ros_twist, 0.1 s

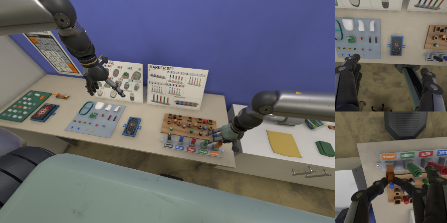R 404 -225 130, -1 4 -100, -4 100 4, 7, tips 0 -14 144, 23 79 145, 0 10 146, -23 77 145. L 447 377 329, 0 0 -100, 0 -100 0, 126, tips 0 76 145, 23 -74 147, 0 -74 147, -23 -74 147. Base. Camera 126 16 709, 57 12 -81, 21 -98 0

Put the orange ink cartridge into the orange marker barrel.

right_twist: {linear: {x: 0.003, y: 0.003, z: -0.038}, angular: {x: 0.00, y: 0.00, z: 0.00}}
right_gripper: {position: 0.000}
right_thumb: {thumb_x: 0.000, thumb_y: -0.011, thumb_z: 0.013}
right_index: {index_x: 0.000, index_y: 0.000, index_z: 0.000}
right_middle: {middle_x: 0.000, middle_y: 0.037, middle_z: 0.012}
right_ring: {ring_x: 0.000, ring_y: 0.000, ring_z: 0.000}
left_twist: {linear: {x: 0.000, y: 0.000, z: 0.000}, angular: {x: 0.00, y: 0.00, z: 0.00}}
left_gripper: {position: 0.126}
left_thumb: {thumb_x: 0.000, thumb_y: 0.000, thumb_z: 0.000}
left_index: {index_x: 0.000, index_y: 0.000, index_z: 0.000}
left_middle: {middle_x: 0.000, middle_y: 0.000, middle_z: 0.000}
left_ring: {ring_x: 0.000, ring_y: 0.000, ring_z: 0.000}
cmd_vel: {linear: {x: 0.000, y: 0.000}, angular: {z: 0.00}}
